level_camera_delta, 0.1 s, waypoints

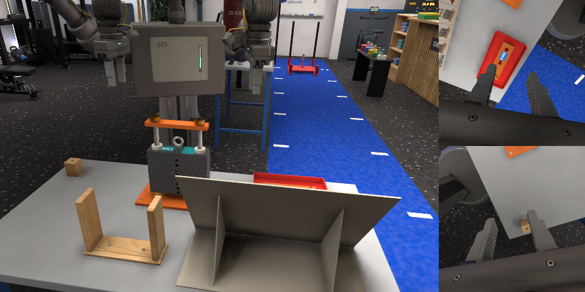R -304 237 927, 0 100 -1, -28 -1 -96, 43. L 103 238 866, 0 100 0, -10 0 100, 43. Base. Camera 591, 1 44 90, 100 -1 0

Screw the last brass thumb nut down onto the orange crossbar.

R492501506501495500500 L500500500500499500500 B501500500
